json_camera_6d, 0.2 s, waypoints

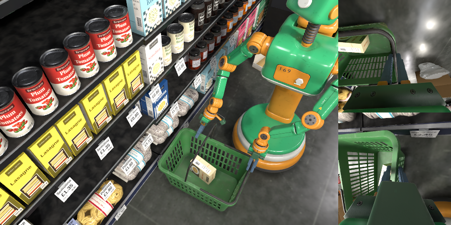R 162 125 1538, -35 77 53, 48 -34 81, 21. L 402 279 1366, -13 81 58, 85 39 -35, 10. Camera 1501, -4 -63 -78
{"right": {"position": [0.162, 0.125, 1.538], "rotation": [-0.803, -0.539, 0.255, 0.483, -0.336, 0.809], "gripper": 0.021}, "left": {"position": [0.402, 0.279, 1.366], "rotation": [0.509, -0.447, 0.735, 0.852, 0.386, -0.354], "gripper": 0.010}}

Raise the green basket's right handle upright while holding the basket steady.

{"right": {"position": [0.161, 0.126, 1.537], "rotation": [-0.803, -0.538, 0.257, 0.482, -0.332, 0.811], "gripper": 0.017}, "left": {"position": [0.401, 0.267, 1.352], "rotation": [0.515, -0.443, 0.734, 0.847, 0.396, -0.354], "gripper": 0.008}}
